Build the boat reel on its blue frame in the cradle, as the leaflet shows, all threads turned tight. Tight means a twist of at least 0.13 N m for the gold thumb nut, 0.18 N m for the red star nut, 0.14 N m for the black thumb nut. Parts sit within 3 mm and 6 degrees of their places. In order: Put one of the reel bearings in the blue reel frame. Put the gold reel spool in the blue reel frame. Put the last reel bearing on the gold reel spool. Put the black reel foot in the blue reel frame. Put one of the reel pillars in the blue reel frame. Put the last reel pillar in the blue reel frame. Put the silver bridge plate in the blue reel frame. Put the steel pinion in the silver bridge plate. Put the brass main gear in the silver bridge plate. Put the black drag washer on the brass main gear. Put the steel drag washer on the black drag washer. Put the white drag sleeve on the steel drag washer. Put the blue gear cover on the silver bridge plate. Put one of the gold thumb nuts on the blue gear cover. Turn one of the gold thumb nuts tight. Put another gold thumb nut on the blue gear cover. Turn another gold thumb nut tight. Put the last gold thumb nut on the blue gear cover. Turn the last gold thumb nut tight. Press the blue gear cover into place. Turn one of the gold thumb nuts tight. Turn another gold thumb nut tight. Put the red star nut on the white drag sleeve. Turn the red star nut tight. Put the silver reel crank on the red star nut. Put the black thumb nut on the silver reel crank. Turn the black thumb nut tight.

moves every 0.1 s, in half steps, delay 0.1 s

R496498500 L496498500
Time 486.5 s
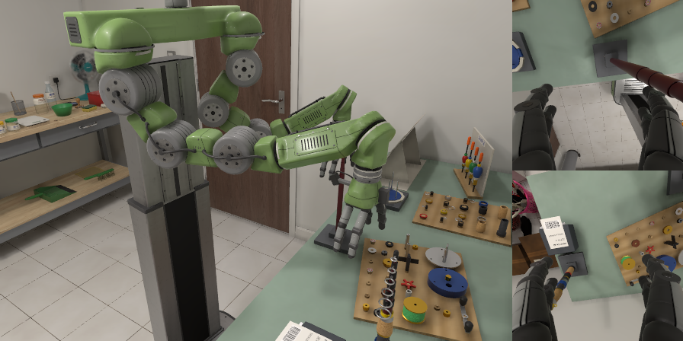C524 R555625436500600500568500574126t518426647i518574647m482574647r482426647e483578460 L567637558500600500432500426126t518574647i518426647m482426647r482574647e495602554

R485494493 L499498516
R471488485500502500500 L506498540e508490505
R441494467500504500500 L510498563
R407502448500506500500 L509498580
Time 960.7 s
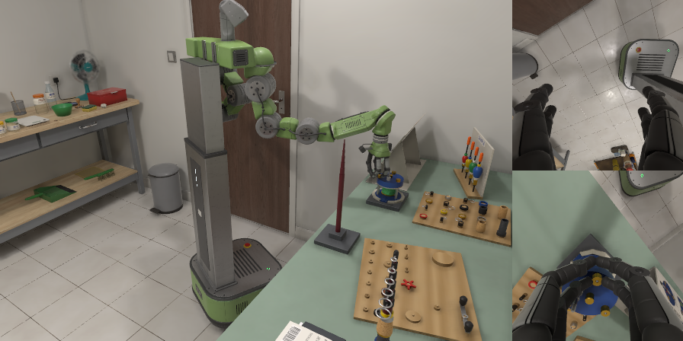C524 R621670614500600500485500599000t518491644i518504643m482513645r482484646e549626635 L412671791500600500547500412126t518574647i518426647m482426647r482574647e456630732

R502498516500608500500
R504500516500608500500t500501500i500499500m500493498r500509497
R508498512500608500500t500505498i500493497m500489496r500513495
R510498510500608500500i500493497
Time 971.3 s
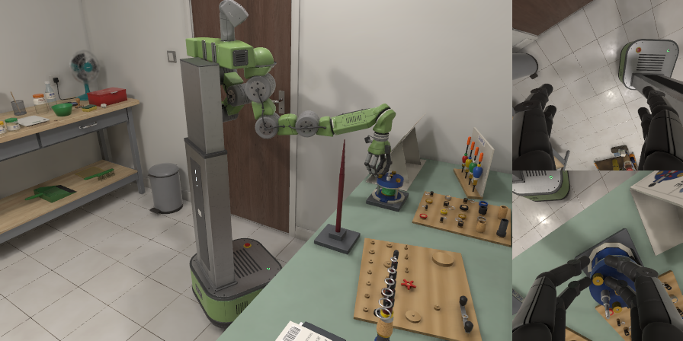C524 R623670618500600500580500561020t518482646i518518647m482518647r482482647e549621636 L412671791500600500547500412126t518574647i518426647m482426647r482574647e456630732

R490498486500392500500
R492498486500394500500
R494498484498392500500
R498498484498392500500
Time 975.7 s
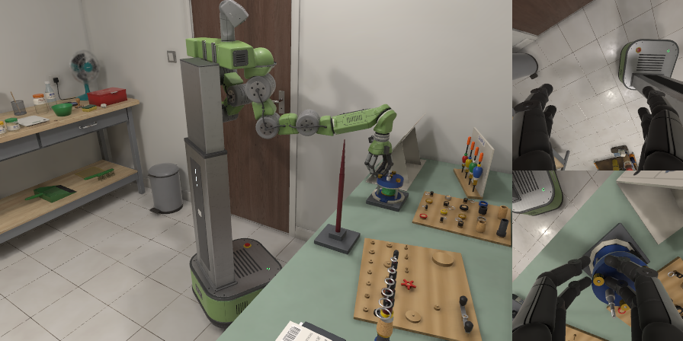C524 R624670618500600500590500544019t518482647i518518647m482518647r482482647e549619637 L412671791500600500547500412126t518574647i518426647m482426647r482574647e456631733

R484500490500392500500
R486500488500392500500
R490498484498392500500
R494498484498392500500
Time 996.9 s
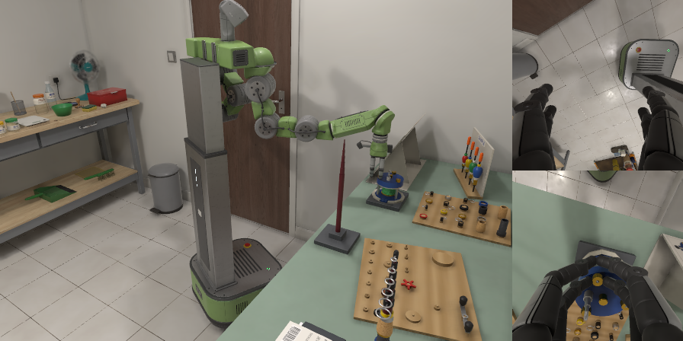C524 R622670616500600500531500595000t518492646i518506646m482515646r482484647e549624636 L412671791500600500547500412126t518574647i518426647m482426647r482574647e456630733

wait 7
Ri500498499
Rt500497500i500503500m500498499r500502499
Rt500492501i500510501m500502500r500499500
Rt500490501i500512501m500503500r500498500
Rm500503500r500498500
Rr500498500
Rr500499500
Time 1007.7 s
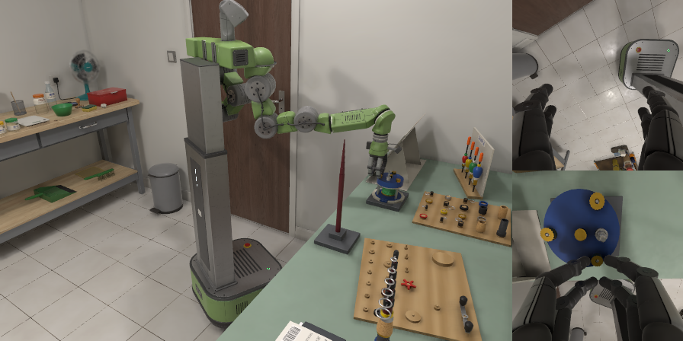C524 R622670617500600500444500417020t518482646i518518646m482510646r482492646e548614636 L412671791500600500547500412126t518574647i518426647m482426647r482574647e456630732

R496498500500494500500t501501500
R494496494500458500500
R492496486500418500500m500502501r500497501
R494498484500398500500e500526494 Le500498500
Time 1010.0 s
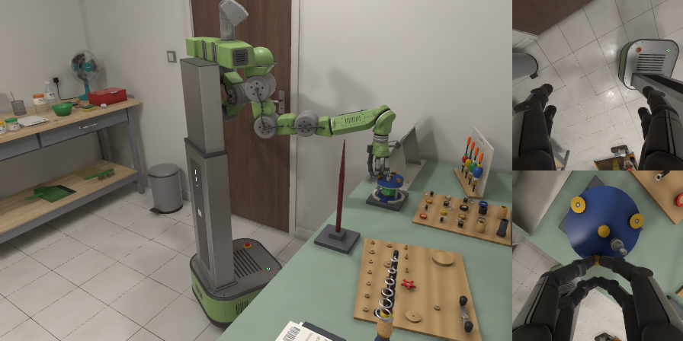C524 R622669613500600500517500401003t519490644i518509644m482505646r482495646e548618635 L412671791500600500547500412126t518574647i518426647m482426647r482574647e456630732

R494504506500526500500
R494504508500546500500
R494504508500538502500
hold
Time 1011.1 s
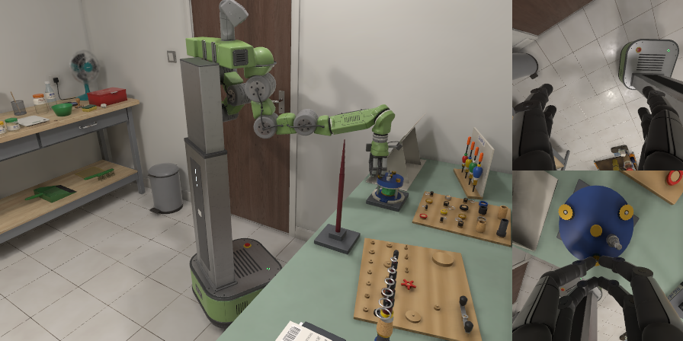C524 R622669614501600500493500400003t518490644i518509644m482506646r482495646e547617635 L412671791500600500547500412126t518574647i518426647m482426647r482574647e456630732

Rt501489503i500512503r500490501
Rt500488503i500505501
Rt500492502i500501500
Rt500501500
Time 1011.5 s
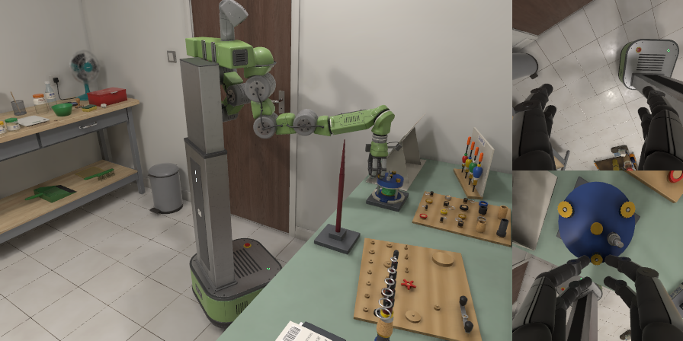C524 R621670614500600500493500400025t519479647i518520647m482518647r482482647e547617635 L412671791500600500547500412126t518574647i518426647m482426647r482574647e456630732

Ri500498500
Rt500505499
hold
hold
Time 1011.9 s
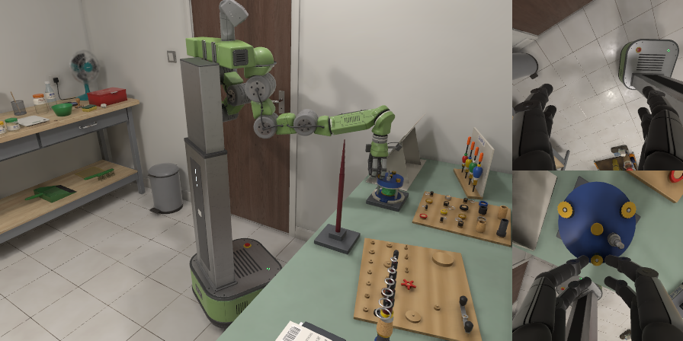C524 R621670614500600500493500400022t519481647i518518647m482518647r482482647e547617635 L412671791500600500547500412126t518574647i518426647m482426647r482574647e456630732

hold
hold
R498500500
hold
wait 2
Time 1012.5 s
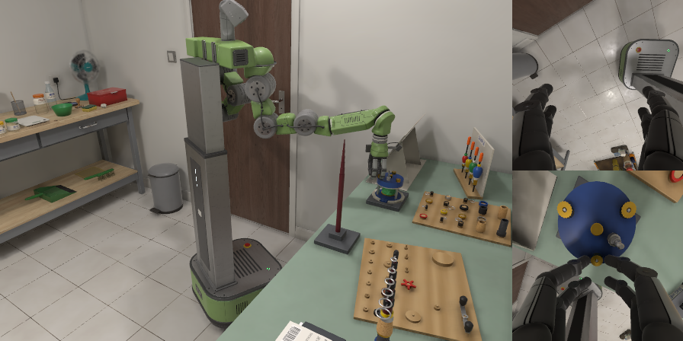C524 R621670614500600500493500400020t519482647i518518647m482518647r482482647e547617635 L412671791500600500547500412126t518574647i518426647m482426647r482574647e456630732

hold
R498500500t500503500i500496500m500497500r500503500
Rt500505500i500494500m500495500r500505500
Ri500494500m500495500
Rt500499500i500494500m500495500r500505500
Ri500499499m500495500r500505500
Rm500495500r500505500
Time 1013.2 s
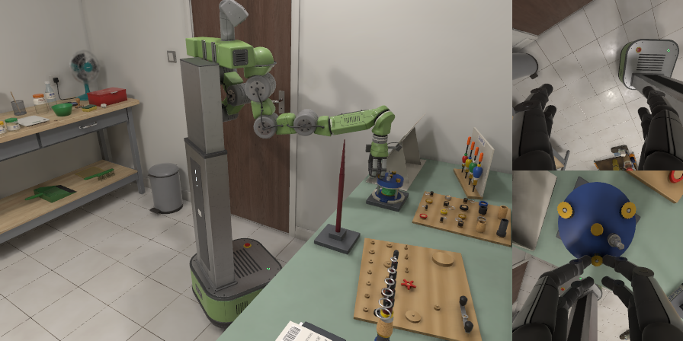C524 R621670614500600500493500400015t519484647i518515648m482513647r482487647e548617635 L412671791500600500547500412126t518574647i518426647m482426647r482574647e456630732

Rm500495500r500505500
Rm500494500r500505500
Rr500505500
Rt500511496i500485494m500486493r500513493
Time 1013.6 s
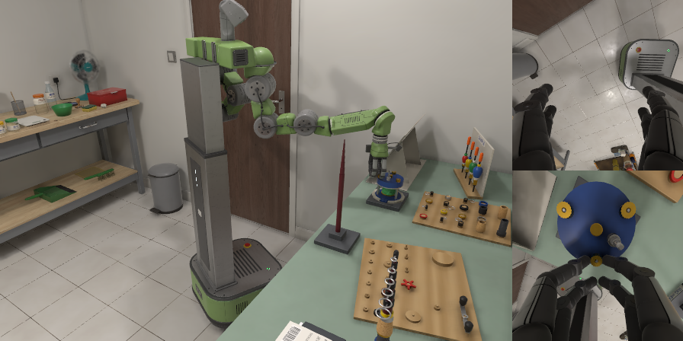C524 R621671614500600500493500400016t519482647i518515647m482507647r482492647e548617635 L412671791500600500547500412126t518574647i518426647m482426647r482574647e456630732

Rt500521490i500471484m500474482r500526483
Rt500528485i500461475m500464473r500535473
Ri500463476m500466475r500534475
Ri500463477r500534476
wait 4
R498496502500504498500
R498496506500528498500
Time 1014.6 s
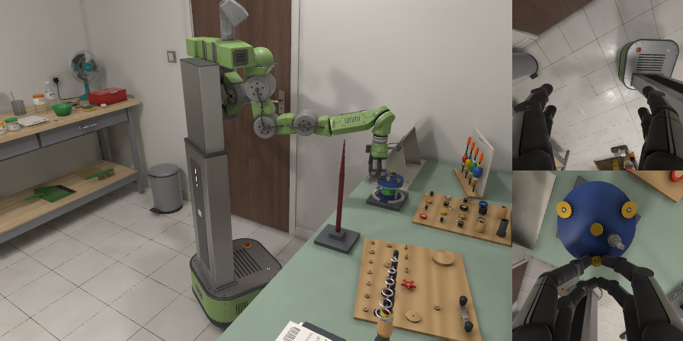C524 R621671614500600500493500400011t519486646i518512646m482504645r482495645e547617635 L412671791500600500547500412126t518574647i518426647m482426647r482574647e456630732

R500496508500548500500
R500496506500538500500
hold
hold
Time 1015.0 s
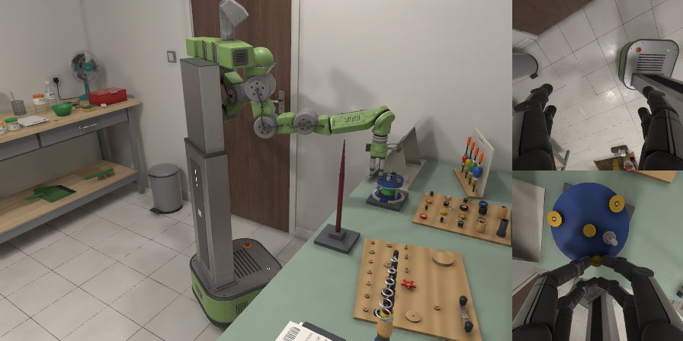C524 R622671616500600500469500405011t518486646i518512646m482504645r482495645e547616636 L412671791500600500547500412126t518574647i518426647m482426647r482574647e456630732

hold
hold
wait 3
R498494504500528500500
R500494508500552500500
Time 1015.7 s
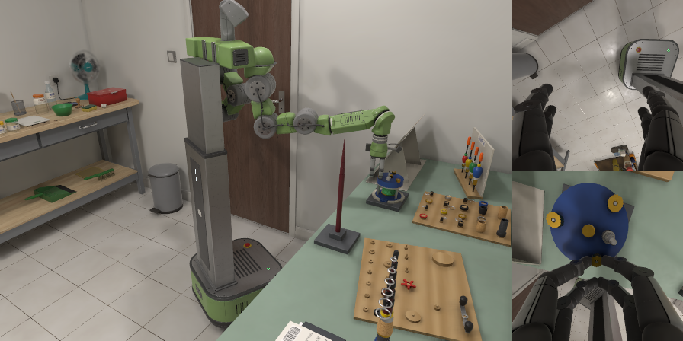C524 R622671616500600500468500405011t518486646i518512646m482504645r482495645e547616636 L412671791500600500547500412126t518574647i518426647m482426647r482574647e456630732

R500496506500542498500
hold
hold
R498496500500500500500t501520491i500471484m500473483r500526484
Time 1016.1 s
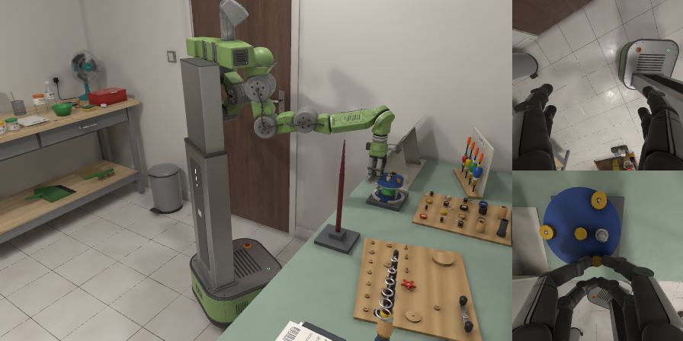C524 R622671617500600500447500415011t518486646i518512646m482504645r482495645e547614636 L412671791500600500547500412126t518574647i518426647m482426647r482574647e456630732

Rt500507498i500489496m500490496r500510496
Rt500499500i500501500m500501500r500499500
Rt500499500i500501500m500501500
Rt500499499i500502499m500501499r500499499
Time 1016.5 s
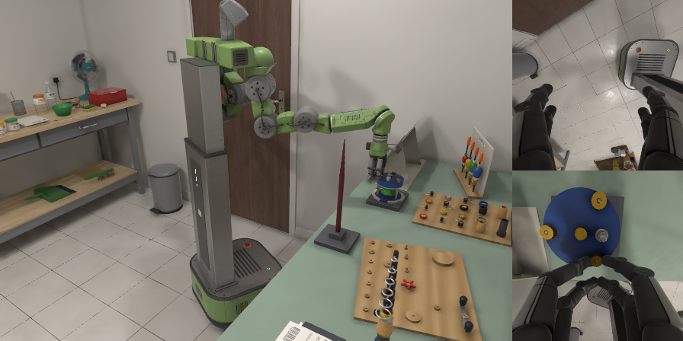C524 R622670616500600500447500415014t517484646i518514646m482506646r482493646e547614636 L412671791500600500547500412126t518574647i518426647m482426647r482574647e456630732

Rt500498499i500501499m500501499r500499499
Rt500498500i500502500m500502500r500498500
Rt500498500i500502500m500502500
R496498500500494500500t501500500i500501500
R496496494500460500500i500501500m500508500r500492500e500512498
R494494488500422500500t501502501m500509501r500492501
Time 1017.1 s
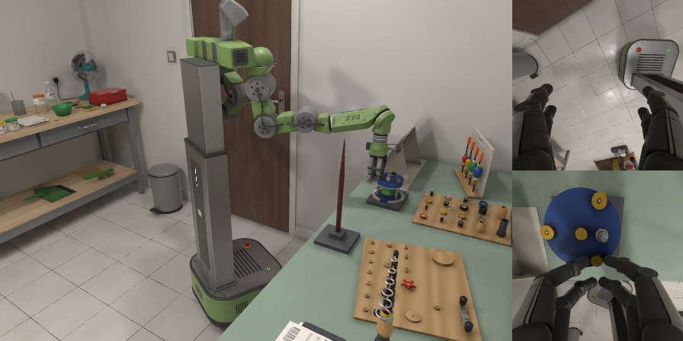C524 R622670616500600500451500413019t518481646i518517646m482509646r482491645e547615636 L412671791500600500547500412126t518574647i518426647m482426647r482574647e456630732

R494498484500402500500t500501501i500501501r500492501
R496500486500406500500
R498502492500438500500
R498498496
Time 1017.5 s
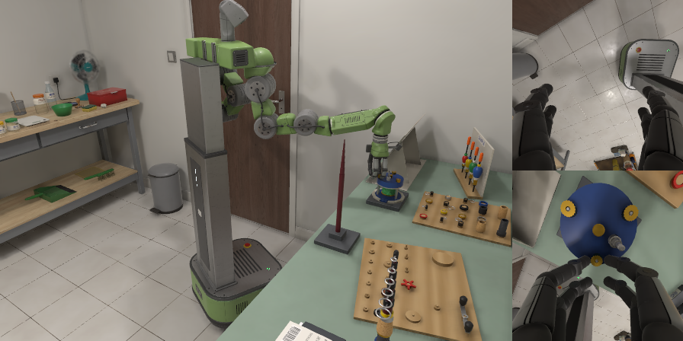C524 R621670614500600500506500400019t518482647i518518647m482517646r482483646e548617635 L412671791500600500547500412126t518574647i518426647m482426647r482574647e456631733

hold
hold
hold
R496500500t500503500i500497500m500498500r500502500
Rt500505500i500494500m500495500r500504500
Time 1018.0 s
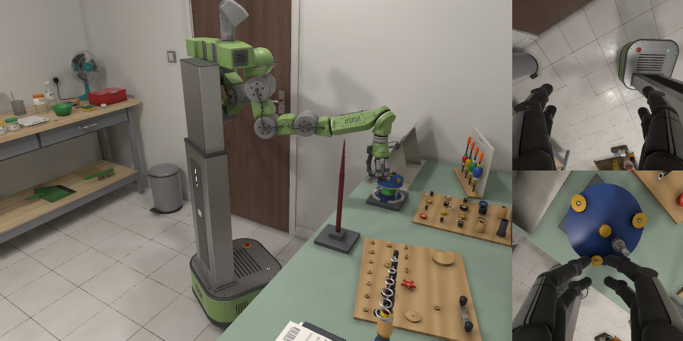C524 R622670613500600500517500401019t518482647i518518647m482517646r482482646e548618635 L412671791500600500547500412126t518574647i518426647m482426647r482574647e456631733

Rt500505500
Rt500500499i500494500m500495500r500504500
Rt500500499i500499499m500495500r500504500
Rm500495500r500504500
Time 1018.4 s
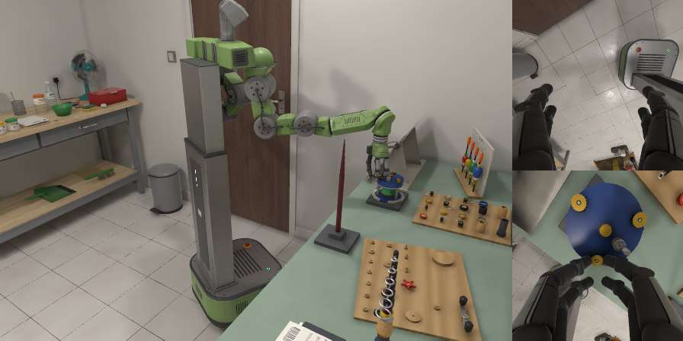C524 R621670613500600500517500401014t518484647i518515648m482513647r482486646e548618635 L412671791500600500547500412126t518574647i518426647m482426647r482574647e456631733

Ri500500499m500495500r500504500
Rm500495500r500504500
Rm500495500r500504500
Rr500505500
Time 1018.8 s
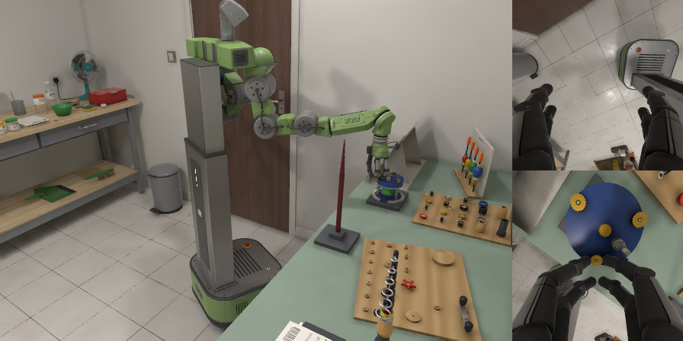C524 R621671613500600500517500401016t518483647i518515647m482507647r482491646e548618635 L412671791500600500547500412126t518574647i518426647m482426647r482574647e456631733

Rm500499500r500502500
Rt500511496i500484494m500485492r500514493
Rt500521491i500471485m500472482r500527483
Rt500528485i500462476m500463472r500536474
hold
Rm500464474
Ri500463477
R498496500
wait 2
R498496500500504500500
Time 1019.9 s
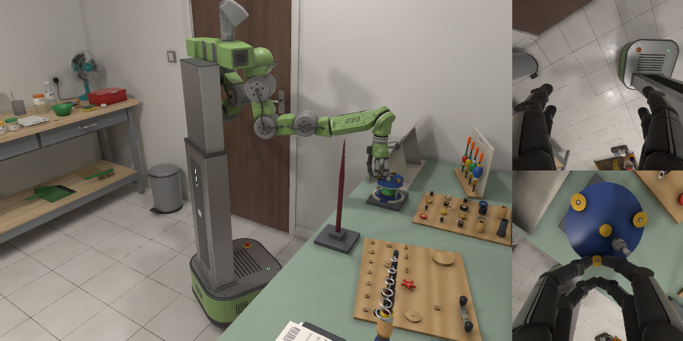C524 R621671613500600500517500401011t518486646i518513646m482503645r482494645e548618635 L412671791500600500547500412126t518574647i518426647m482426647r482574647e456631733

R498496504500526500500
R496496508500548498500e496496504
R496496506500538498500e496500504
R498496502500516500500
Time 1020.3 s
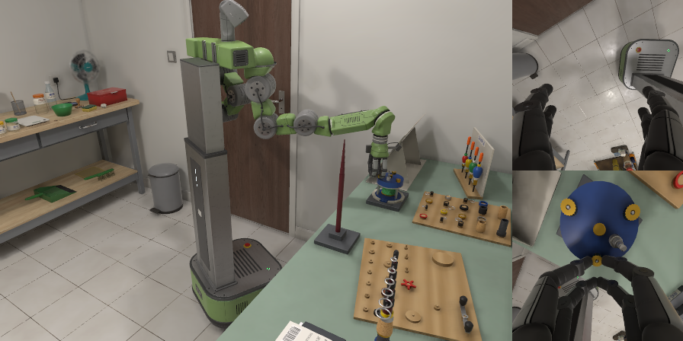C524 R621671614500600500495500400011t517486646i518513646m482503645r482494645e547617635 L412671791500600500547500412126t518574647i518426647m482426647r482574647e456631733

hold
hold
R498496504500528498500
R498496508500550498500
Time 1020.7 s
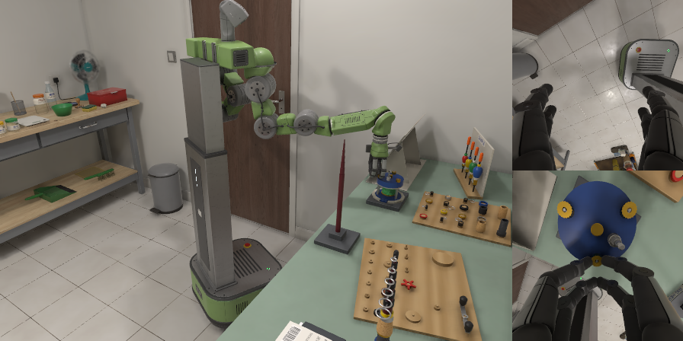C524 R621671615500600500491500400011t517486646i518513646m482503645r482494645e548617635 L412671791500600500547500412126t518574647i518426647m482426647r482574647e456631733

R498496508500540500500
R498496504500516500500
hold
hold
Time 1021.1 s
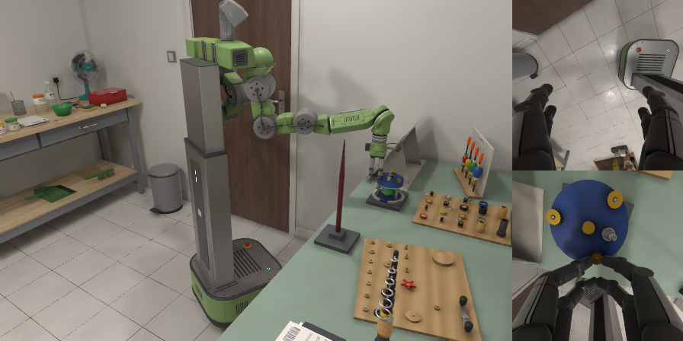C524 R621670616500600500469500405010t517487646i518512646m482503645r482494645e547616636 L412671791500600500547500412126t518574647i518426647m482426647r482574647e456631733

R502498502500528500500
R504498506500550500500
R504498506500540500500
hold
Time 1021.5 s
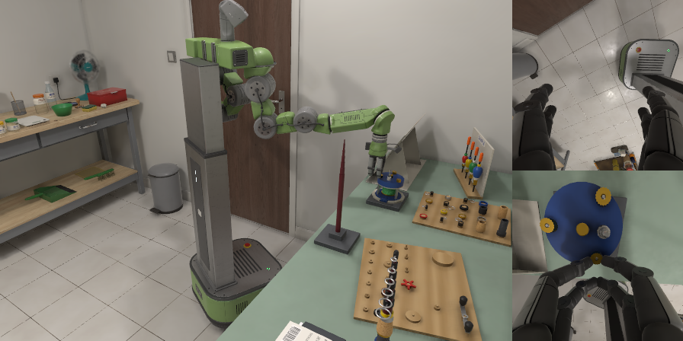C524 R621670617500600500449500414008t517488645i518512646m482503645r482494645e547614636 L412671791500600500547500412126t518574647i518426647m482426647r482574647e456631733

hold
R506502498500500498500
Rt501514493i500472482r500535476
Rt501490507i500507504m500501502r500500502
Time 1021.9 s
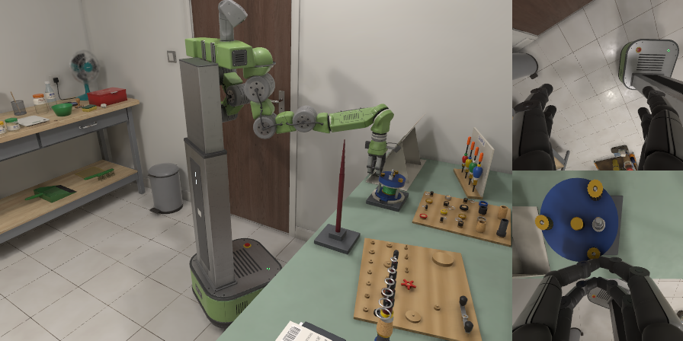C524 R621669617501600499446500416000t517498640i518505643m482503645r482495645e547614636 L411671791500600500547500412126t518574647i518426647m482426647r482574647e456631733

R504508498t501488506i500509503m500511501r500491501
Ri500508503
Rt501488505
Rt502487505
